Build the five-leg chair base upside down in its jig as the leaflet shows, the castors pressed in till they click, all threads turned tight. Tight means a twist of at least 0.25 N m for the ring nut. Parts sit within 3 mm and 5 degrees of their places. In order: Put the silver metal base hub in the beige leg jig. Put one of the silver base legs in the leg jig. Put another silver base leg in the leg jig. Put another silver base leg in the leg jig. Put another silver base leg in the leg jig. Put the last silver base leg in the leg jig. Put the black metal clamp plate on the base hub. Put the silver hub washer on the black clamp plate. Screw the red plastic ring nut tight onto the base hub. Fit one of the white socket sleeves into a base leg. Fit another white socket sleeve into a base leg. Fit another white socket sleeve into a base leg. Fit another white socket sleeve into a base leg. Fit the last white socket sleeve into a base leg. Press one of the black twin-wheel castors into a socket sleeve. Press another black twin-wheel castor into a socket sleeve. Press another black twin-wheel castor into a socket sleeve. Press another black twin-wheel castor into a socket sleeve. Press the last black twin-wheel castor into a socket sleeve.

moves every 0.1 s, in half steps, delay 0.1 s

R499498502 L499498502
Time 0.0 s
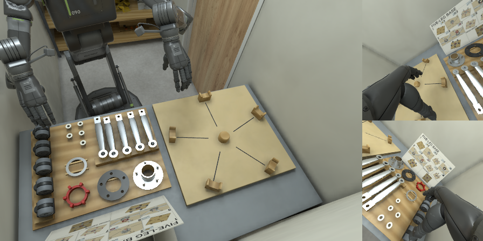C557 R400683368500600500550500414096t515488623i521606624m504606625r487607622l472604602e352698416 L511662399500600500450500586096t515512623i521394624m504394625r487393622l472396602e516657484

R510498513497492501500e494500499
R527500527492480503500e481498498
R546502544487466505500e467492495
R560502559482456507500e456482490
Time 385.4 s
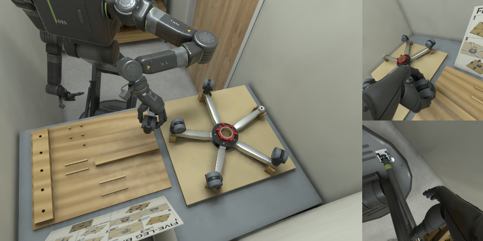C557 R360824493564554555431572509096t515488623i521606624m504606625r488607622l472604602e353713506 L498686366485596477401487511044t515482624i523423625m505424625r490458556l478458551e540641430

L609474535501464503500
L610476537501464503500
L611484540501464503500
L609494541501466503500
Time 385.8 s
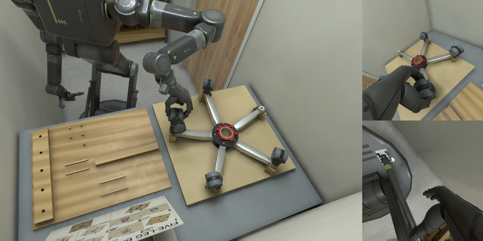C557 R360824493564554555431572509096t515488623i521606624m504606625r488607622l472604602e353713506 L520682373488596474402485488044t514482624i523423625m506423625r490457556l478458551e545634444

L610504543501464503500e505464579
L609510545499464502500e501470572
L608512547498464504500e497474562
L607514549498466504500e495476557
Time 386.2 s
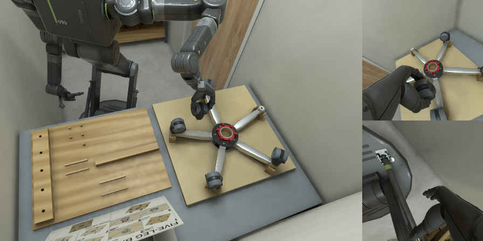C557 R360824493564554555431572509096t515488623i521606624m504606625r488607622l472604602e353713506 L544684383493595471409482463044t514482624i523423625m506423625r490457556l478458551e546626460

L607516551499466502500
L606516553499464502500
L603516554497464501500
L602516555497464501500
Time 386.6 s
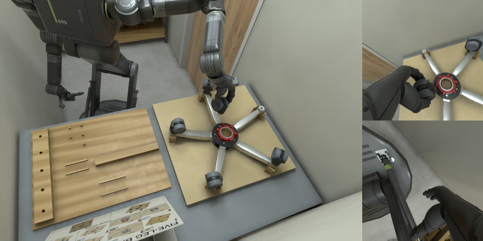C557 R360824493564554555431572509096t515488623i521606624m504606625r488607622l472604602e353713506 L570688396499595468424479439044t514482624i523423625m506423625r490457556l478458551e544621472

L602516557497466501500
L602516557497466501500
L603516558497466501500
L600516557497466501500
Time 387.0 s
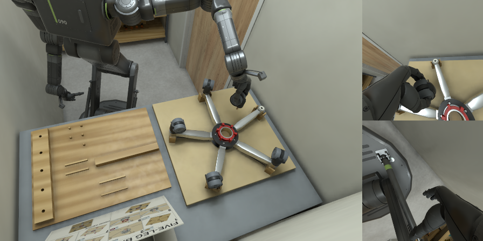C557 R360824493564554555431572509096t515488623i521606624m504606625r488607622l472604602e353713506 L590692407505594467439476424044t514482624i523423625m506423625r490457556l478458551e544620474

L591514553497468501500
L577512544499472502500
L557508534500480500500
L538506523499486497500
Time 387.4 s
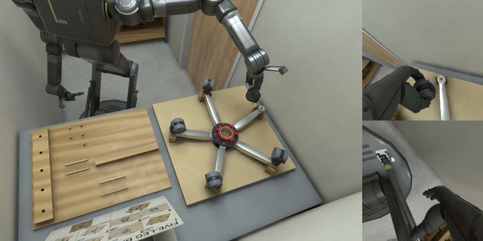C557 R360824493564554555431572509096t515488623i521606624m504606625r488607622l472604602e353713506 L609696419510594467458474413044t514482624i523423625m506423625r490457556l478458551e544622471

L518500510
hold
L496496498
Lt504465489m500519494
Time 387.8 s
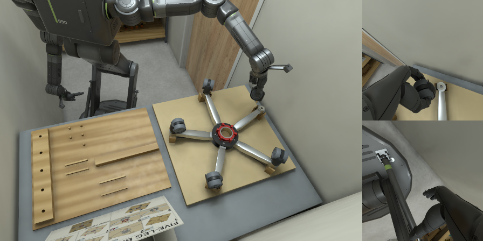C557 R360824492564554555431572509096t515488623i521606624m504606625r488607622l472604602e353713506 L613696421512594467462474411044t514482624i523423625m506423625r490457556l478458551e545624469

hold
hold
L495496496
L493496495
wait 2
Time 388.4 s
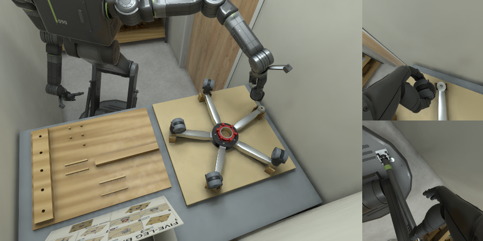C557 R360824493564554555431572509096t515488623i521606624m504606625r488607622l472604602e353713506 L613696421512594467462474411044t514482624i524423625m506423625r490457556l478458551e545624469

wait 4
Lt505465489
hold
L503498497
L515500496
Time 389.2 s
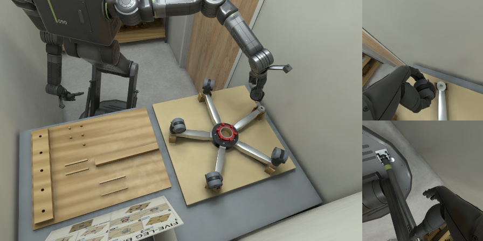C557 R360824493564554555431572509096t515488623i521606624m504606625r488607622l472604602e353713506 L613696421513594467462474411044t515482624i524423625m506424625r490457556l478458551e545624469

L528506490498500499500
L540512489
L538518488498500499500
L523522493
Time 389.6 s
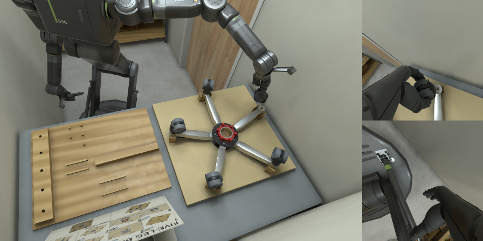C557 R360824493564554555431572509096t515488623i521606624m504606625r488607622l472604602e353713506 L619698419512593466462473412044t515482624i524423625m506424625r490457556l478458551e546627464

L506522496499500497500
L498516499
L497508501
L500502504
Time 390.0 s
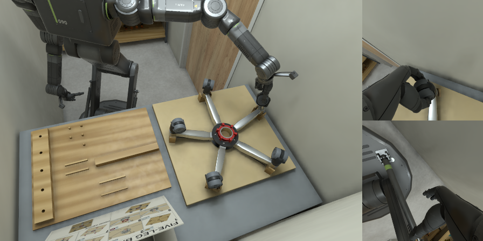C557 R360824492564554555431572509096t515488623i521606624m504606625r488607622l472604602e353713506 L622704418513593465461473412044t515482624i524423625m506424625r490457556l478458551e546629460

L500498504
L499498506
L498498504505500498500
L495496491518500493500
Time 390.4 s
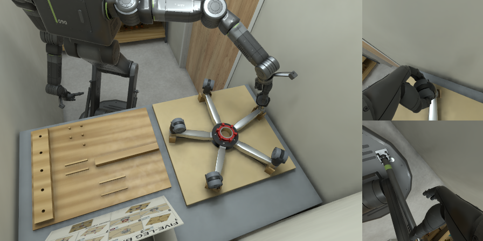C557 R360824493564554555431572509096t515488623i521606624m504606625r488607622l472604602e353713506 L623704420513593466461473412044t515483624i523424625m506424625r490457556l478458551e546629459

L491496481530498487500
L489498476535498485500
L490502478529500489500
L493508486
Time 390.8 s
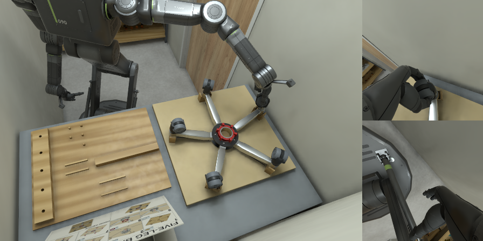C557 R360824492564554555431572509096t515488623i521606624m504606625r488607622l472604602e353713506 L622704417520596482460492409044t515483624i523424625m506424625r490457556l478458551e546632453

L495510496
hold
L494498498
hold
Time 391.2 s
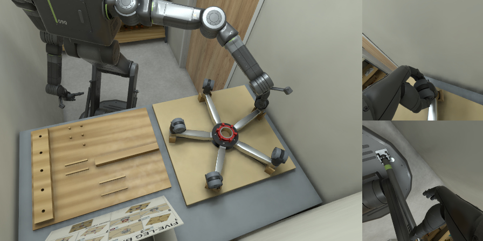C557 R360824493564554555431572509096t515488623i521606624m504606625r488607622l472604602e353713506 L621707416522597489460498408044t515483624i523424625m506424625r490457556l478458551e545634449

hold
hold
L498502499
L498510499t504455483i498524494m499522492
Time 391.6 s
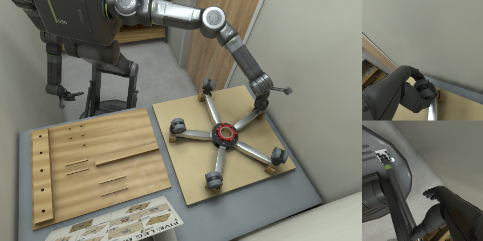C557 R360824493564554555431572509096t515488623i521606624m504606625r488607622l472604602e353713506 L621707416522597488460498408044t515483624i523424625m506424625r490457556l478458551e545634449

L502516496t504453481i498525493m499524491
L504520495
L507526494t505452480
L510530491
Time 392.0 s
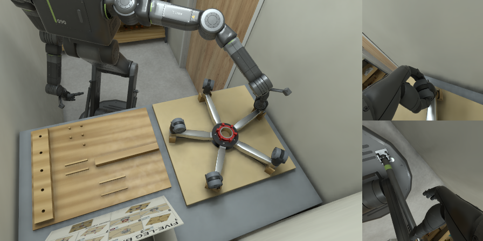C557 R359824493564554555432572509096t515488623i521606624m504606625r488607622l472604602e353713506 L622708416523597488460498408043t513483624i524425625m506425625r490457556l478458551e545635447

L511534490
L511538490502502501500
L511538490
L509536489
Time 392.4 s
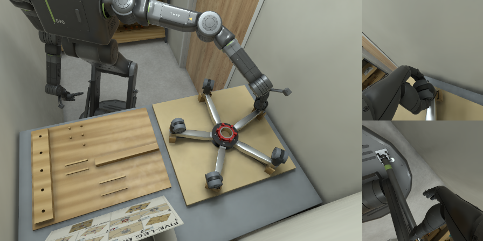C557 R359824493564554555432573509096t515488623i521606624m504606625r488607622l472604602e353713506 L622709416524596488461498408043t513484624i524426624m506426624r490457556l478458551e545637444

L503520493
L496504494
L495502496
hold
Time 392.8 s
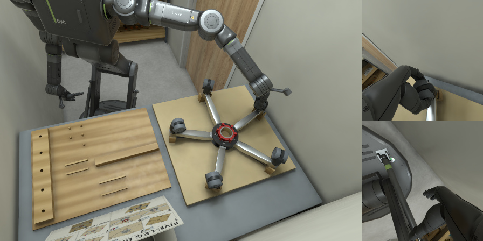C557 R360824492564554555431572509096t515488623i521606624m504606625r488607622l472604602e353713506 L622708416522597488460498408043t513484624i524426625m506426624r490457556l478458551e545636446

hold
hold
L498496499
L497492501
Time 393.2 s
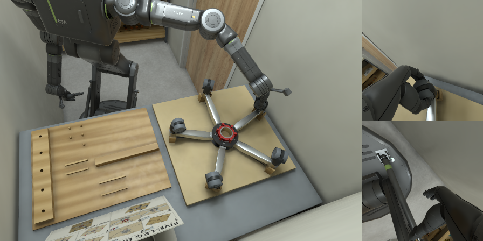C557 R360824492564554555431572509096t515488623i521606624m504606625r488607622l472604602e353713506 L622708416523597488460498408043t513484624i524426625m506425624r490457556l478458551e545635447

L497490501
hold
hold
L497492501t503474495i499512498m500512497
Lt500501500i500501500m500501500
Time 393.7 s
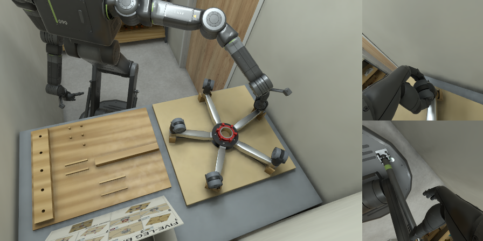C557 R360824492564554555431572509096t515488623i521606624m504606625r488607622l472604602e353713506 L622708416522597489460498408043t513484624i524425625m506425625r490457556l478458551e545634448

Li500499500m500499500
Lt500501500i500498500m500498500
Li500498500m500498500
Lt500501500i500497500m500497500
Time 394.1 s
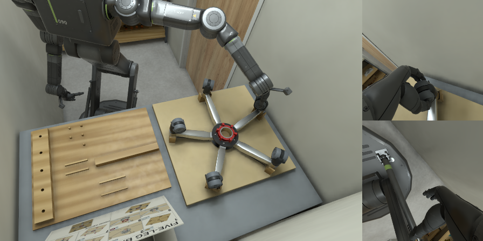C557 R360824493564554555431572509096t515488623i521606624m504606625r488607622l472604602e353713506 L622707416523597489460499408050t513488624i524423625m506423625r490457556l478458551e545634449

Lt501505499i500494500m500494500r500502503l500501503
Lt502504500i500496500m500496500r500503504
Lt502501500r500502507l501502506
Lt501498500l500501504
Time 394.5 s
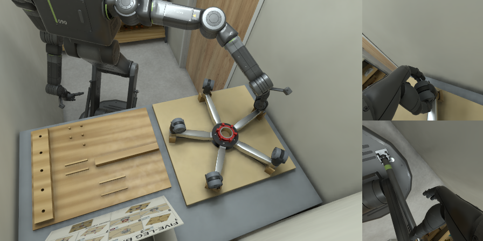C557 R360824493564554555431572509096t515488623i521606624m504606625r488607622l472604602e353713506 L622707416523597489460499408058t515492624i524418625m506418625r490460561l478460554e545634449

L497486497t500497500r500500504l500500503
L497468497r500500502l500500502
L494442499502500501500r500500502
L486418503503500503500
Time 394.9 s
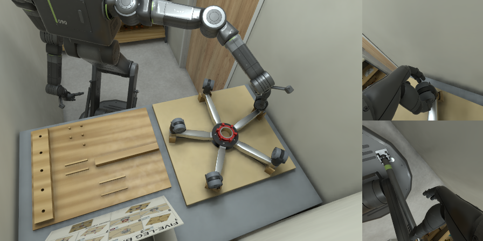C557 R360824492564554555431572509096t515488623i521606624m504606625r488607622l472604602e353713506 L622701416522597489460499408055t515489624i524418625m506418625r490460565l478460558e546632451

L464408508504500511500l501500501e502480545
L435412515507500518500e502480551
L418422519512500523500e499480548
L418434519514500523500l500501501e498482534
